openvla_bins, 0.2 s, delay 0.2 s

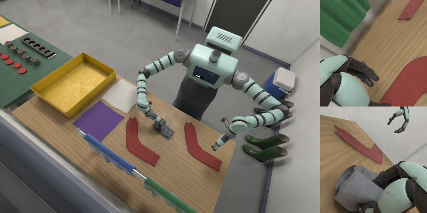R -8 131 1092, 16 65 74, 81 34 -48, 16, tips 13 23 105, 18 52 105, 4 52 105. L 348 240 930, -10 52 85, 67 -60 44, 40, tips 13 -13 104, 18 -66 106, 3 -66 106. Base. Camera 1832, 10 -52 -85

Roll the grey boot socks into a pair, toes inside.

130 127 125 143 110 141 47 128 128 128 128 128 128 128 128 128 128 128 128 128 128 128 128 128 128 128 128 128 128 128 128 128 128 128 128
